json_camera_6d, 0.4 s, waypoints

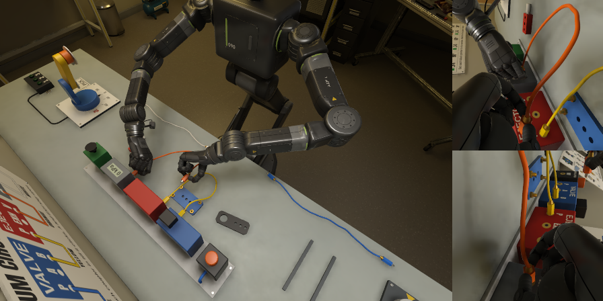R -338 85 857, -44 88 18, 81 47 -34, 2, tips 19 36 106, 18 60 108, 6 45 62, -10 43 56, -22 42 50. L -137 97 776, -44 85 27, 77 52 -36, 2, tips 18 -35 106, 18 -60 108, 7 -45 63, -11 -43 56, -22 -42 50. Base. Camera 796, -1 -57 -82
{"right": {"position": [-0.338, 0.085, 0.857], "rotation": [0.387, 0.004, 0.922, 0.811, 0.475, -0.342], "gripper": 0.002, "thumb": [0.019, 0.036, 0.106], "index": [0.018, 0.060, 0.108], "middle": [0.006, 0.045, 0.062], "ring": [-0.010, 0.043, 0.056], "little": [-0.022, 0.042, 0.050]}, "left": {"position": [-0.137, 0.097, 0.776], "rotation": [0.453, -0.049, 0.890, 0.772, 0.520, -0.364], "gripper": 0.002, "thumb": [0.018, -0.035, 0.106], "index": [0.018, -0.060, 0.108], "middle": [0.007, -0.045, 0.063], "ring": [-0.011, -0.043, 0.056], "little": [-0.022, -0.042, 0.050]}, "base": [0.000, 0.000, 0.000]}

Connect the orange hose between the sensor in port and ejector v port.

{"right": {"position": [-0.346, 0.088, 0.855], "rotation": [0.389, 0.008, 0.921, 0.807, 0.479, -0.345], "gripper": 0.000, "thumb": [0.021, 0.059, 0.091], "index": [0.023, 0.038, 0.093], "middle": [0.006, 0.045, 0.063], "ring": [-0.010, 0.043, 0.056], "little": [-0.022, 0.042, 0.051]}, "left": {"position": [-0.137, 0.096, 0.776], "rotation": [0.454, -0.050, 0.890, 0.772, 0.520, -0.365], "gripper": 0.000, "thumb": [0.019, -0.047, 0.099], "index": [0.020, -0.049, 0.102], "middle": [0.007, -0.045, 0.063], "ring": [-0.010, -0.043, 0.056], "little": [-0.021, -0.042, 0.051]}, "base": [0.000, 0.000, 0.000]}
